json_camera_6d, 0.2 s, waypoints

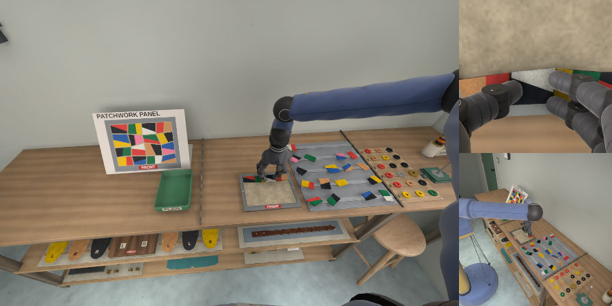R 195 109 879, 0 71 71, -100 -2 3, 26, tips 0 -26 176, 15 23 178, -15 24 177. Base. Head -5 45. Camera 725, 0 -71 -71
{"arm": {"position": [0.195, 0.109, 0.879], "rotation": [-0.033, 0.705, -0.709, -0.999, -0.020, 0.027], "gripper": 0.026, "thumb": [0.000, -0.026, 0.176], "index": [0.015, 0.023, 0.178], "middle": [-0.015, 0.024, 0.177]}, "base": [0.000, 0.000, 0.000], "head": [-0.080, 0.781]}

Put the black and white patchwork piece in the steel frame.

{"arm": {"position": [0.195, 0.108, 0.879], "rotation": [-0.031, 0.711, -0.702, -0.999, -0.013, 0.031], "gripper": 0.012, "thumb": [0.000, -0.017, 0.173], "index": [0.015, 0.018, 0.177], "middle": [-0.015, 0.019, 0.176]}, "base": [0.000, 0.000, 0.000], "head": [-0.079, 0.780]}
